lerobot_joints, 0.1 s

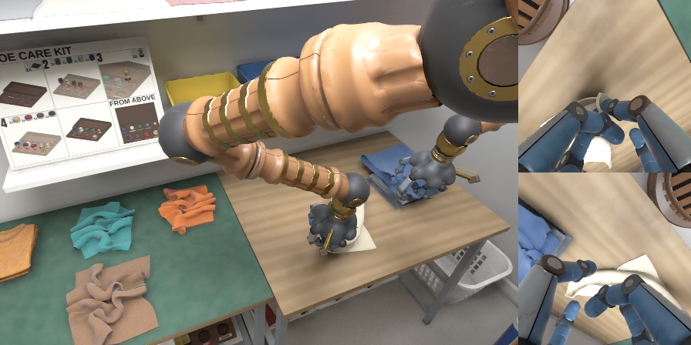R joints 60 71 -136 122 32 -65 -4, 465 -227 197, 21 0 -98, 1 100 0, 40, tips 0 -30 179, -21 0 142, 0 30 179, -72 0 179. L joints 37 62 -138 110 26 -66 15, 448 94 116, 24 0 -97, 1 100 0, 2, tips 0 7 176, -21 0 142, -1 -14 177, -72 0 179. Torso joints 665. Base. Camera -87 507 920, 72 -27 -64, -35 -94 1
{"right_j1.pos": 60.0, "right_j2.pos": 70.6, "right_j3.pos": -136.2, "right_j4.pos": 122.3, "right_j5.pos": 31.8, "right_j6.pos": -65.2, "right_j7.pos": -3.6, "right_grip.pos": 21, "right_thumb_x.pos": 0.0, "right_thumb_y.pos": -30.0, "right_thumb_z.pos": 179.1, "right_index_x.pos": -20.8, "right_index_y.pos": 0.0, "right_index_z.pos": 141.6, "right_middle_x.pos": -0.3, "right_middle_y.pos": 29.9, "right_middle_z.pos": 179.2, "right_ring_x.pos": -71.9, "right_ring_y.pos": 0.0, "right_ring_z.pos": 178.9, "left_j1.pos": 36.6, "left_j2.pos": 62.4, "left_j3.pos": -138.3, "left_j4.pos": 110.4, "left_j5.pos": 26.2, "left_j6.pos": -65.8, "left_j7.pos": 15.1, "left_grip.pos": 1, "left_thumb_x.pos": 0.0, "left_thumb_y.pos": 6.8, "left_thumb_z.pos": 176.4, "left_index_x.pos": -20.6, "left_index_y.pos": -0.1, "left_index_z.pos": 142.0, "left_middle_x.pos": -0.6, "left_middle_y.pos": -14.4, "left_middle_z.pos": 177.1, "left_ring_x.pos": -72.0, "left_ring_y.pos": 0.1, "left_ring_z.pos": 178.7, "t1.pos": 665.1, "forward.pos": 0.0, "left.pos": 0.0, "turn_left.pos": 0.0}

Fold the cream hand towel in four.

{"right_j1.pos": 58.7, "right_j2.pos": 67.6, "right_j3.pos": -136.4, "right_j4.pos": 120.8, "right_j5.pos": 30.1, "right_j6.pos": -66.9, "right_j7.pos": -1.6, "right_grip.pos": 21, "right_thumb_x.pos": 0.0, "right_thumb_y.pos": -30.2, "right_thumb_z.pos": 179.1, "right_index_x.pos": -20.3, "right_index_y.pos": 0.0, "right_index_z.pos": 142.3, "right_middle_x.pos": -0.3, "right_middle_y.pos": 29.8, "right_middle_z.pos": 179.2, "right_ring_x.pos": -71.8, "right_ring_y.pos": 0.0, "right_ring_z.pos": 178.6, "left_j1.pos": 36.6, "left_j2.pos": 62.4, "left_j3.pos": -138.3, "left_j4.pos": 110.4, "left_j5.pos": 26.2, "left_j6.pos": -65.8, "left_j7.pos": 15.1, "left_grip.pos": 0, "left_thumb_x.pos": 0.0, "left_thumb_y.pos": -5.2, "left_thumb_z.pos": 168.8, "left_index_x.pos": -20.6, "left_index_y.pos": 0.0, "left_index_z.pos": 142.1, "left_middle_x.pos": 0.4, "left_middle_y.pos": -1.6, "left_middle_z.pos": 170.3, "left_ring_x.pos": -71.5, "left_ring_y.pos": 0.1, "left_ring_z.pos": 178.8, "t1.pos": 665.1, "forward.pos": 0.0, "left.pos": 0.1, "turn_left.pos": 0.0}
